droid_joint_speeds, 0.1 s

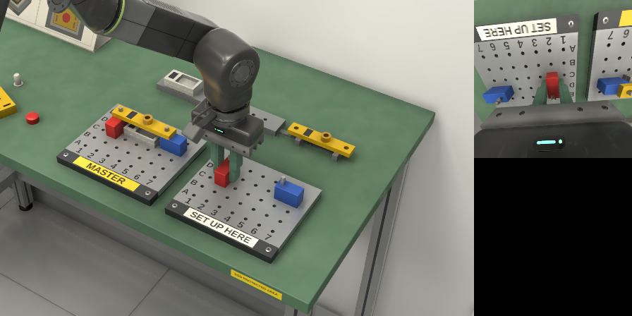R joints -4 47 79 0 54 -22, 606 -26 935, 0 0 -100, -44 90 0, 21. Torso joints 500. Base. Camera 96 -817 1836, 41 61 -68, 84 -54 2

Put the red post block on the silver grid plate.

[0.00, 0.00, -0.01, -0.02, 0.01, 0.01, 0.60, 0.000, 0.000, 0.000, 0.00]
